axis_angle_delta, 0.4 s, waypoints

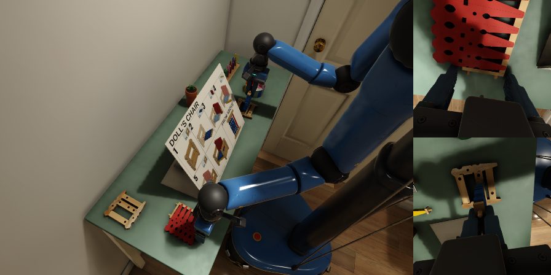R 441 -88 123, 0 0 -100, -98 -22 0, 12. L 256 452 18, 0 0 -100, 17 -99 0, 74. Base. Camera 151 667 784, 34 -52 -79, -79 -61 6

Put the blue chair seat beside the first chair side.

right position: -0.1 0.0 -0.8; gripper: 0.0
left position: -0.1 0.0 -0.5; rotation: 0.69 -0.72 0.10 0.1
base: 0.0 0.0 0.0
